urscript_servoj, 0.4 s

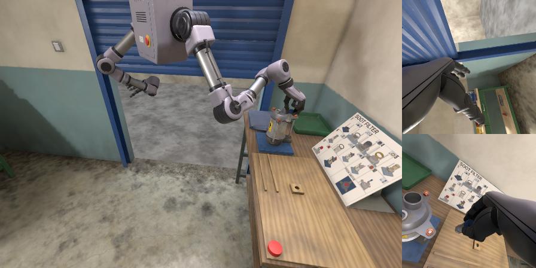R joints -2 37 117 6 -93 61, 435 -485 1149, 0 0 -100, 64 -77 0, 11, tips 15 32 124, 21 58 125, 5 58 126, -12 43 56, -28 40 51. L joints -57 12 115 -43 -111 73, -87 463 1054, -83 26 -49, -21 -96 -16, 96, tips 15 12 123, 26 -105 124, 5 -106 125, -16 -106 122, -40 -102 103. Torso joints 682. Base. Camera -399 -910 1543, 48 69 -54, 83 -56 1
servoj([-0.0307, 0.6426, 2.0455, 0.1021, -1.6225, 1.0583]) # right
rq_move(227) # right
set_thumb([0.015, 0.032, 0.124]) # right
set_index([0.021, 0.058, 0.125]) # right
set_middle([0.005, 0.058, 0.126]) # right
set_ring([-0.012, 0.043, 0.056]) # right
set_little([-0.028, 0.040, 0.051]) # right
servoj([-1.0025, 0.2163, 2.0033, -0.7569, -1.9375, 1.2738]) # left
rq_move(0) # left
set_thumb([0.015, 0.012, 0.123]) # left
set_index([0.026, -0.105, 0.124]) # left
set_middle([0.005, -0.106, 0.125]) # left
set_ring([-0.016, -0.106, 0.122]) # left
set_little([-0.040, -0.102, 0.103]) # left
set_torso([0.682])
set_base([0.000, 0.000, 0.0000])

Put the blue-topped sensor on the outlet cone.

servoj([0.2701, 0.2213, 1.9808, -0.2085, -1.7589, 0.6606]) # right
rq_move(255) # right
set_thumb([0.017, 0.051, 0.118]) # right
set_index([0.020, 0.048, 0.121]) # right
set_middle([0.005, 0.048, 0.121]) # right
set_little([-0.027, 0.040, 0.051]) # right
servoj([-1.0028, 0.2166, 2.0038, -0.7543, -1.9378, 1.2746]) # left
